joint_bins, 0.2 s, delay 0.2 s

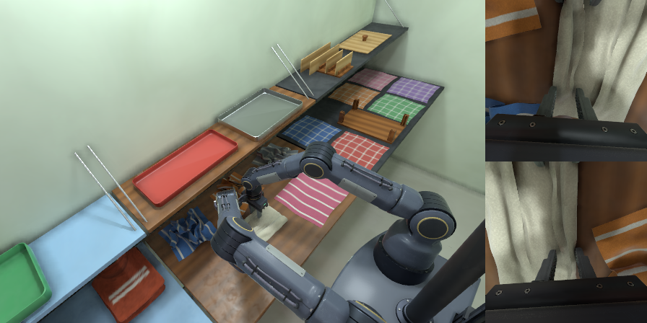R joints -22 78 -22 57 4 52 -76, 606 -46 19, 0 0 -100, 100 0 0, 32. L joints 1 75 20 60 -48 58 -55, 607 88 20, 0 0 -100, -100 0 0, 32. Torso joints 519. Base. Camera 80 439 1013, 55 -47 -69, -71 -69 -10

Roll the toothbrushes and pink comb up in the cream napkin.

128 128 128 128 128 128 128 59 128 128 128 129 128 127 128 60 128 128 128 128
